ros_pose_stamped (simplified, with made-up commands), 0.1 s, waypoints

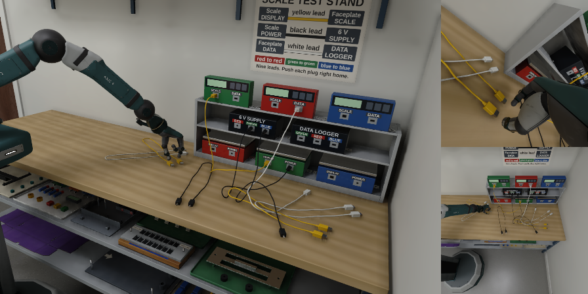R 472 554 53, 11 -4 -99, 49 87 2, 17, tips 15 24 124, 15 69 126, 6 43 74. Base. Camera 1135 -464 584, -38 85 -37, 90 43 5
pose: {position: {x: 0.4724, y: 0.5540, z: 0.0527}, orientation: {x: 0.254, y: 0.966, z: -0.004, w: 0.056}}
gripper: {position: 0.0170}
thumb: {thumb_x: 0.0149, thumb_y: 0.0243, thumb_z: 0.1241}
index: {index_x: 0.0154, index_y: 0.0694, index_z: 0.1255}
middle: {middle_x: 0.0064, middle_y: 0.0432, middle_z: 0.0743}
base: {forward: 0.0000, left: 0.0000, turn_left: 0.000}

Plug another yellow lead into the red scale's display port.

pose: {position: {x: 0.4689, y: 0.5567, z: 0.0367}, orientation: {x: 0.231, y: 0.971, z: -0.012, w: 0.066}}
gripper: {position: 0.0180}
thumb: {thumb_x: 0.0150, thumb_y: 0.0242, thumb_z: 0.1241}
index: {index_x: 0.0154, index_y: 0.0690, index_z: 0.1255}
middle: {middle_x: 0.0064, middle_y: 0.0440, middle_z: 0.0740}
base: {forward: -0.0001, left: 0.0000, turn_left: 0.000}
